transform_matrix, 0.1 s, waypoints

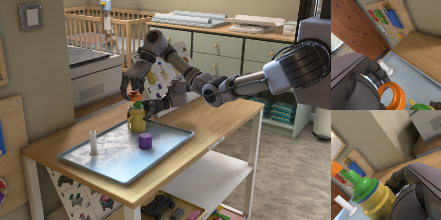R 658 181 63, -23 93 -28, 97 24 0, 53, tips 15 13 124, 24 82 125, 5 81 125, -14 80 122, -34 77 110. L 641 225 174, 0 1 -100, -18 -98 0, 50, tips 15 -13 125, 23 -78 125, 5 -78 126, -12 -43 55, -28 -40 51. Base. Camera -207 1194 631, 54 -75 -38, -81 -59 1
right matrix: -0.067 0.971 -0.231 0.658 0.271 0.241 0.932 0.181 0.960 0.000 -0.279 0.063; gripper: 0.053; thumb: 0.015 0.013 0.124; index: 0.024 0.082 0.125; middle: 0.005 0.081 0.125; ring: -0.014 0.080 0.122; little: -0.034 0.077 0.110
left matrix: 0.984 -0.178 -0.001 0.641 -0.177 -0.984 0.005 0.225 -0.002 -0.005 -1.000 0.174; gripper: 0.050; thumb: 0.015 -0.013 0.125; index: 0.023 -0.078 0.125; middle: 0.005 -0.078 0.126; ring: -0.012 -0.043 0.055; little: -0.028 -0.040 0.051
base: 0.000 0.000 0.000

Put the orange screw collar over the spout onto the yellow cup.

right matrix: -0.066 0.971 -0.232 0.659 0.271 0.241 0.932 0.181 0.960 -0.001 -0.279 0.063; gripper: 0.039; thumb: 0.015 0.021 0.123; index: 0.024 0.079 0.125; middle: 0.005 0.077 0.125; ring: -0.014 0.079 0.122; little: -0.034 0.076 0.110
left matrix: 0.998 0.056 -0.003 0.659 0.056 -0.998 0.005 0.185 -0.002 -0.005 -1.000 0.147; gripper: 0.034; thumb: 0.017 -0.043 0.119; index: 0.022 -0.064 0.124; middle: 0.005 -0.065 0.122; ring: -0.012 -0.043 0.056; little: -0.027 -0.040 0.051
